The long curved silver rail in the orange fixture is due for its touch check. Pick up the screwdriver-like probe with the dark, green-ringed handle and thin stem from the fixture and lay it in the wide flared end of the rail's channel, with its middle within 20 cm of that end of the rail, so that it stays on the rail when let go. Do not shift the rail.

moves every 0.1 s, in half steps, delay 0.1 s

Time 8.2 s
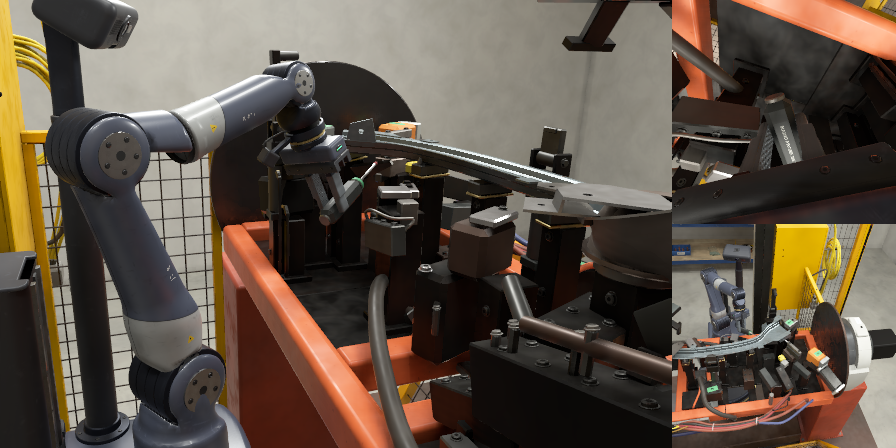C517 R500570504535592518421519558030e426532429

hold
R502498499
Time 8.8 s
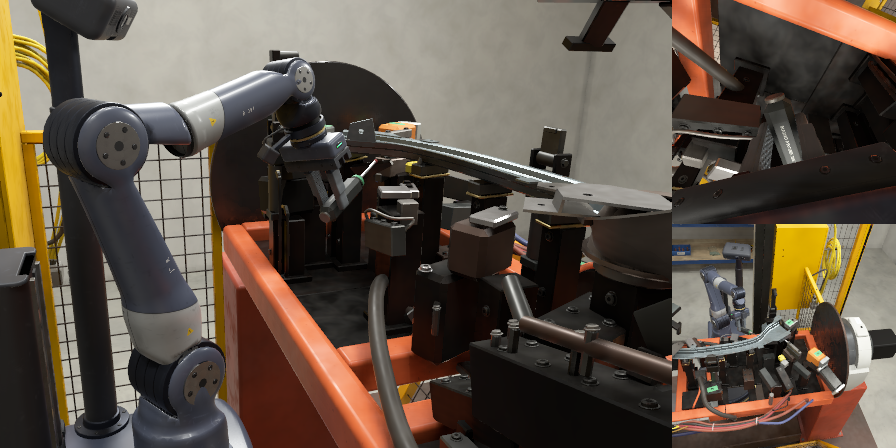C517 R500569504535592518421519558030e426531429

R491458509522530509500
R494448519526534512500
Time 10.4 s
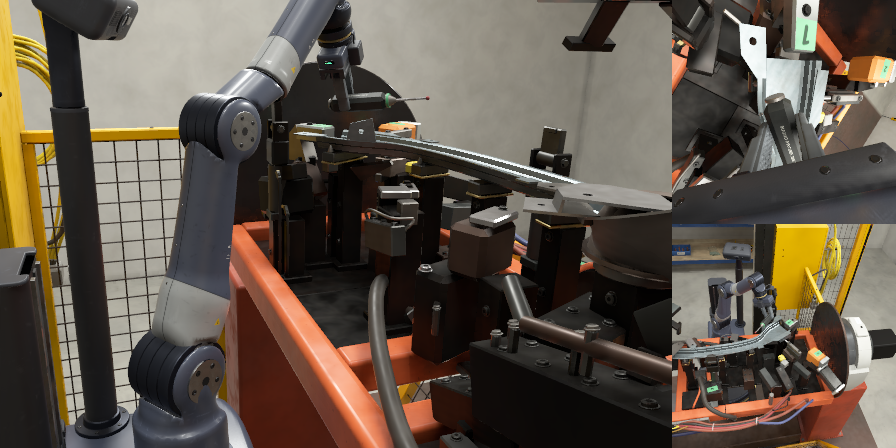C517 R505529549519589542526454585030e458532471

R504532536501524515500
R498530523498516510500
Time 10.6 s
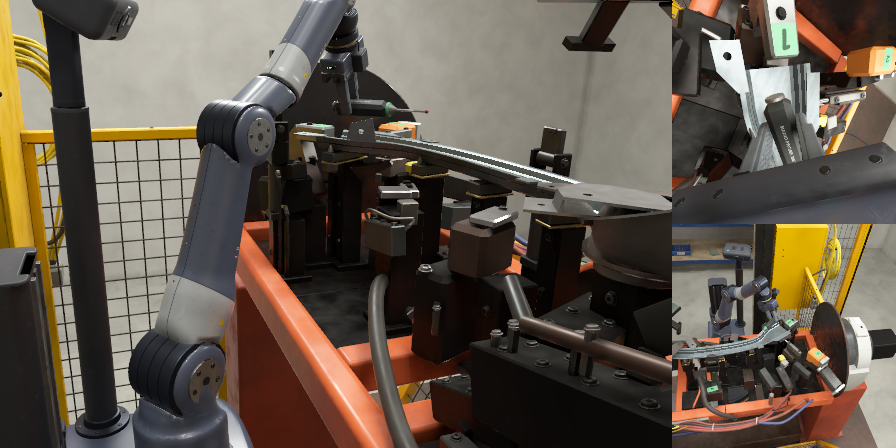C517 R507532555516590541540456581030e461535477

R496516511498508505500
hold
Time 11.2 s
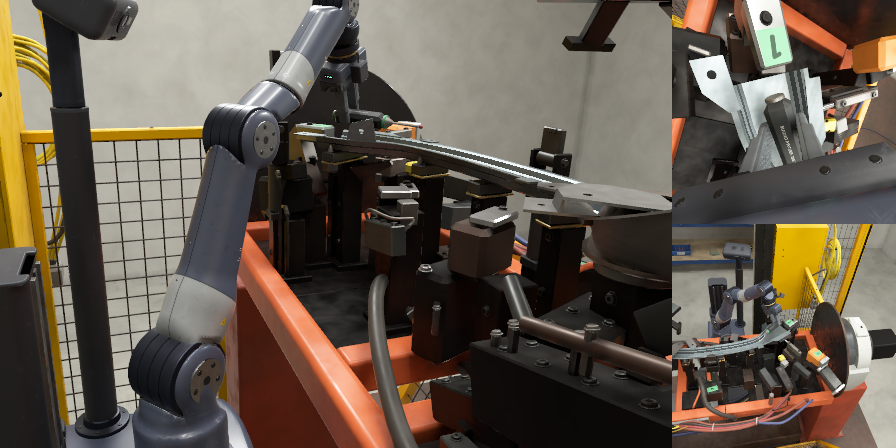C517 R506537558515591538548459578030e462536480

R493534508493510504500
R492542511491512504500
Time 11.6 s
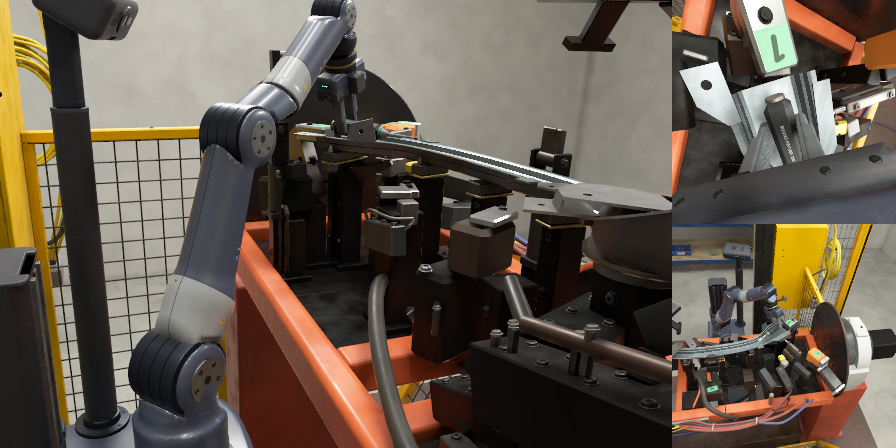C517 R505544561515593533554464576030e461536480

R498520501
R499510498498500501500
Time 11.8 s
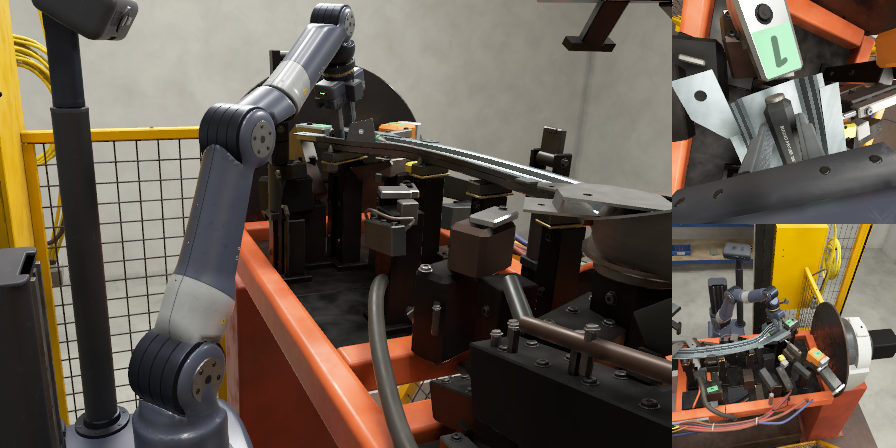C517 R505547562514594530556467576030e460536481

hold
hold
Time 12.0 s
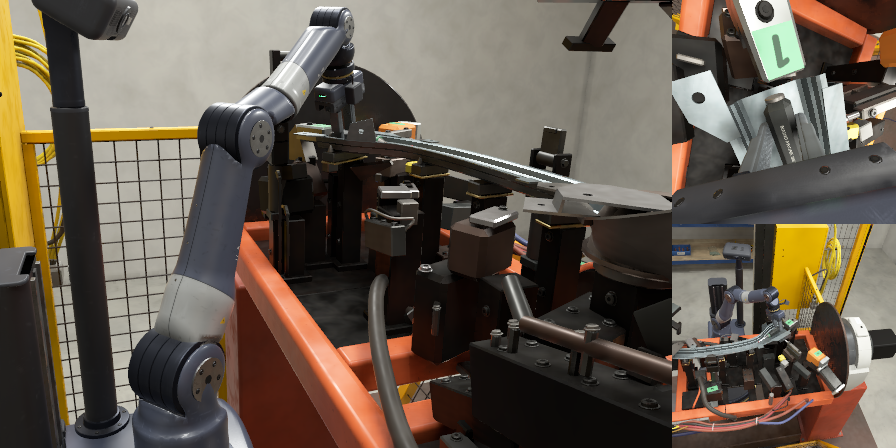C517 R504548562514594530556468576030e460536480

R499504498500500500515
R499504498500500500512
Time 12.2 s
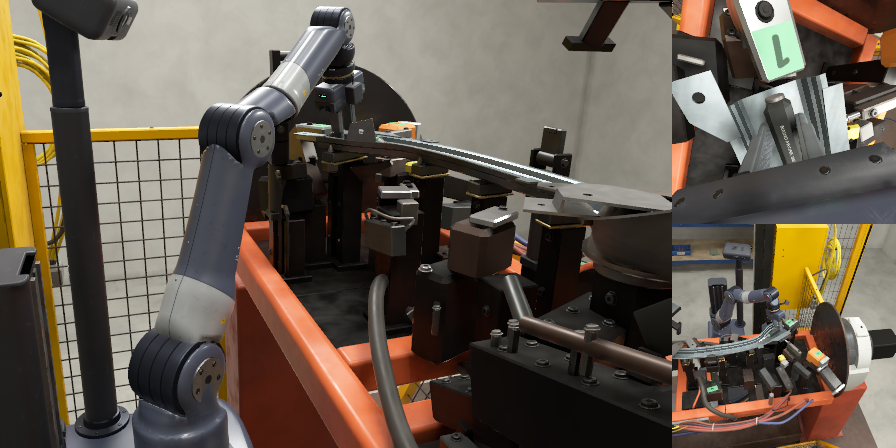C517 R504548562514595529556468576030e460536481

hold
hold
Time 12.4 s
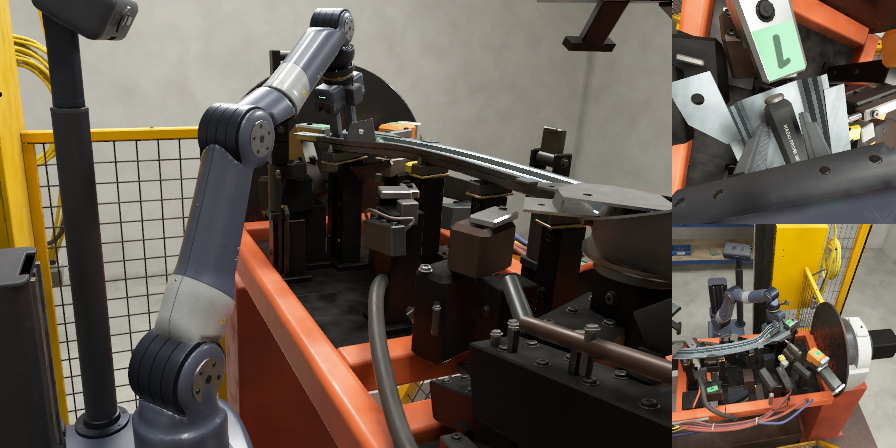C517 R504549562514595529556468576042e460536480

R500488496
R500472491504500498500
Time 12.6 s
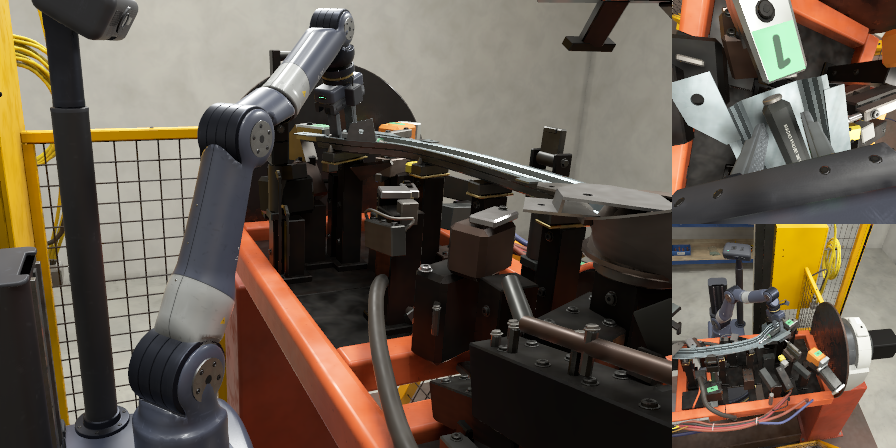C517 R504549562514595529556468576042e460536480

R499456480507502496500
R499438465510502493500
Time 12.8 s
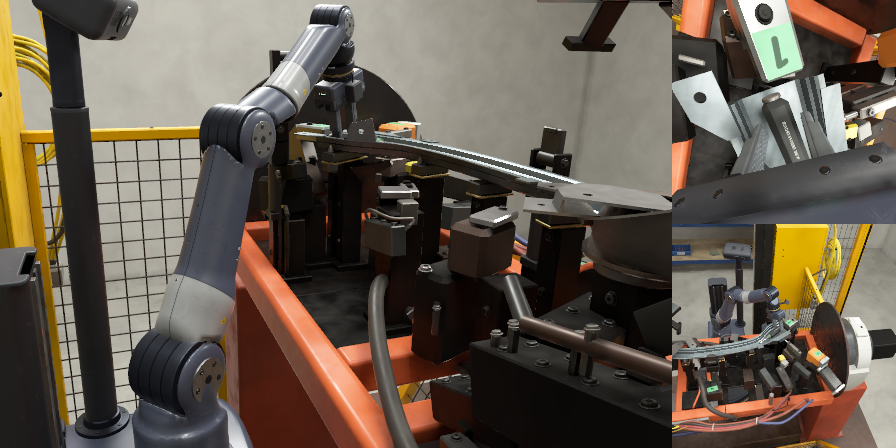C517 R504546562515594530556467576042e461536481

R500430449512502492500
R498436436511502490500
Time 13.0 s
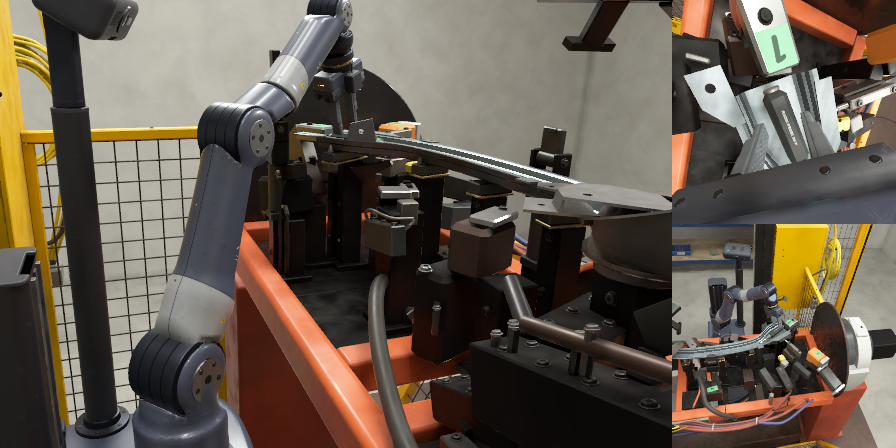C517 R504540558517593533556463574042e460535479

R494446427510502488500
R490454420507502488500
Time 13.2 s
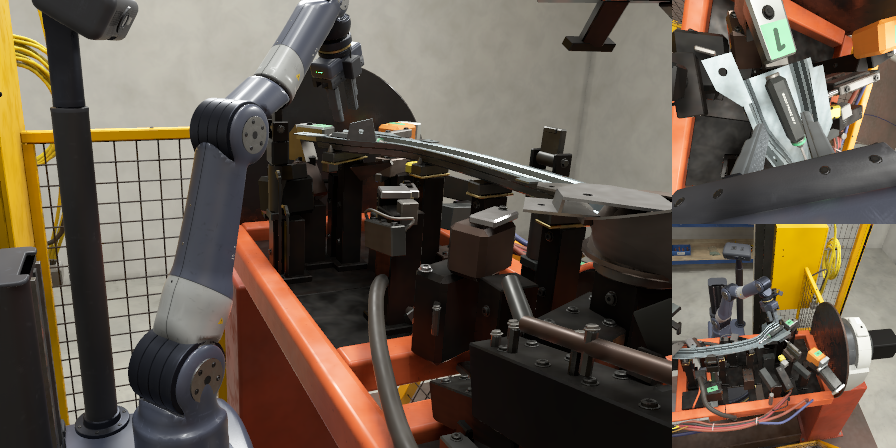C517 R504533552520591537555458572042e458533473

R489460418505502488500
R490464420504500489500
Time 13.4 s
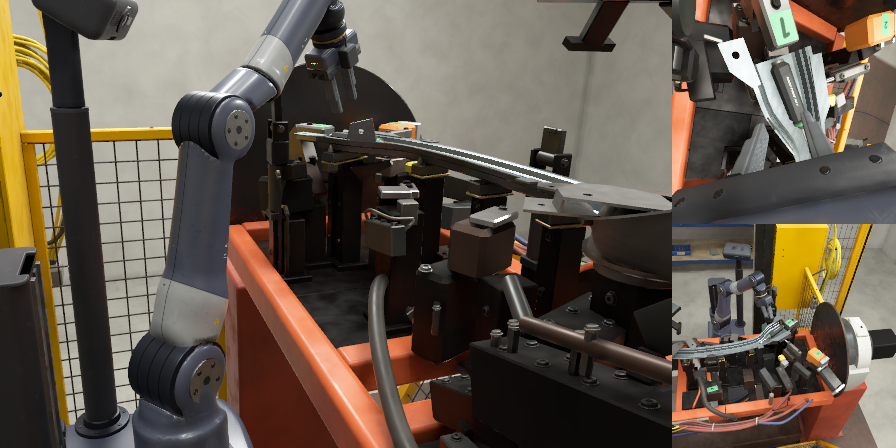C517 R503528543525588540553453570042e453530465

R490468429503500492500
R492474442502500495500
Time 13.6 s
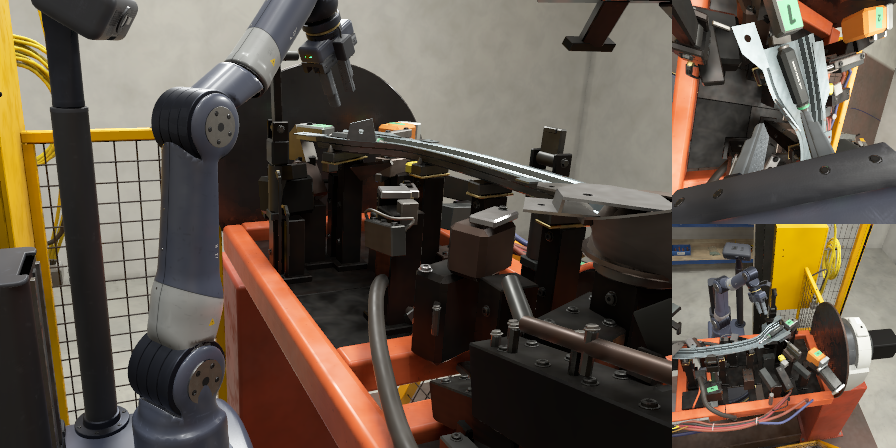C517 R502524535529586541551450570042e448528457

R496484460500500496500
hold
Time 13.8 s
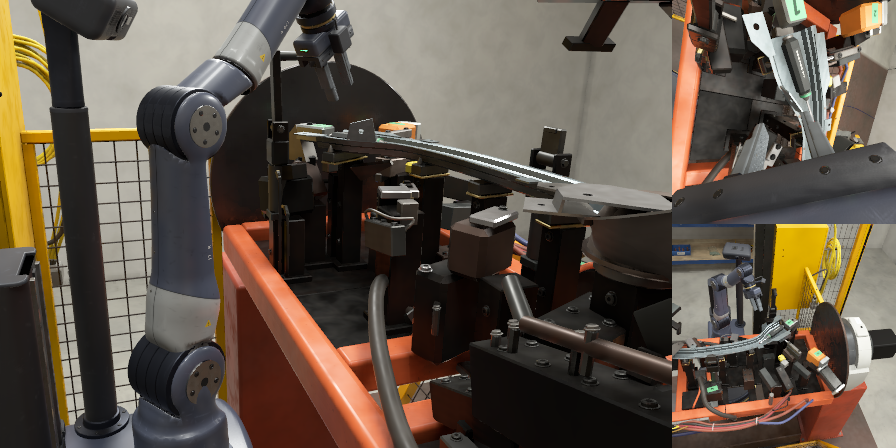C517 R501521528531585542550448569042e446528453

R500498496
hold
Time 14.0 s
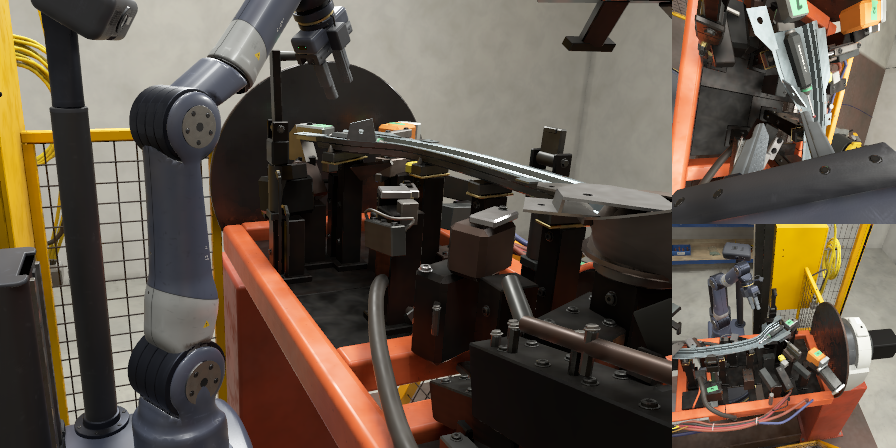C517 R501520526532585542550447569042e445528452

hold
hold
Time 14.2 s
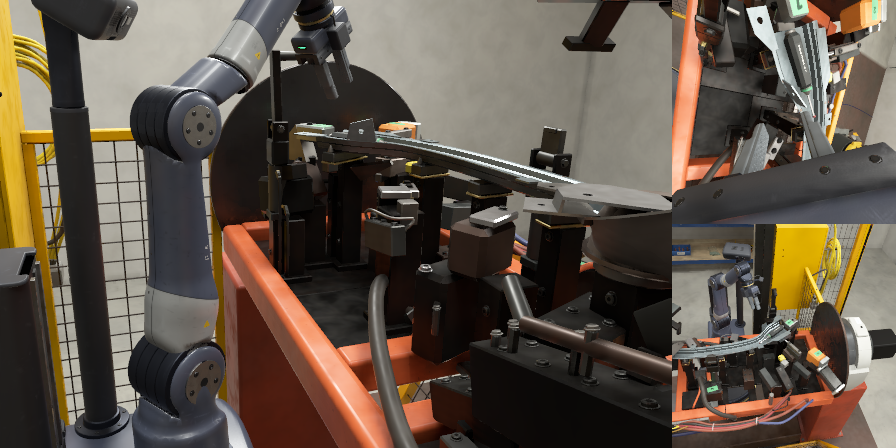C517 R501520526532585542550448569042e445528452

hold
hold
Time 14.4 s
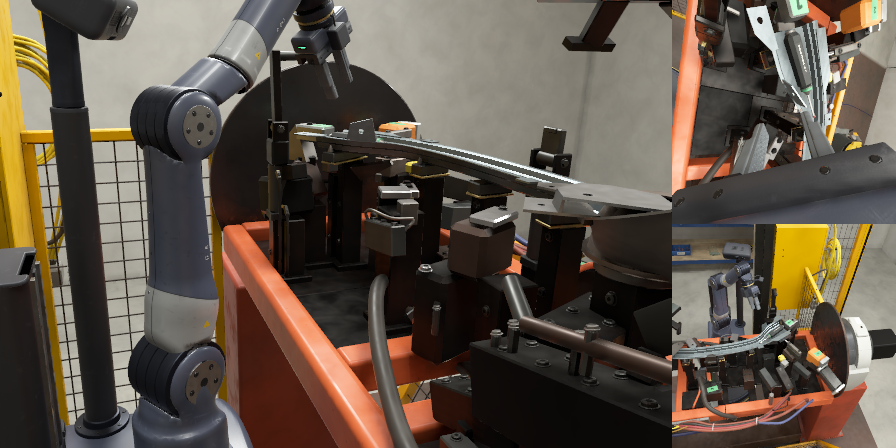C517 R501520526532585542550448569042e445528452

hold
hold
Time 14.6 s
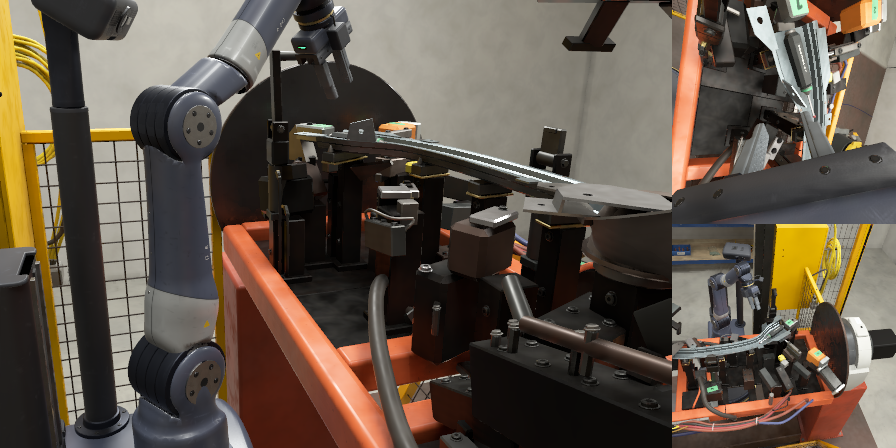C517 R501520526532585542550448569042e445528452

hold
hold
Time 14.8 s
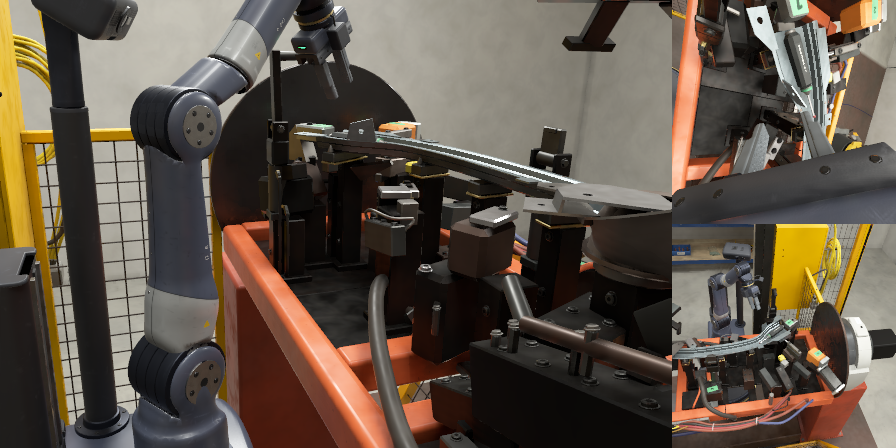C517 R501520526532585542550448569042e445528452

done
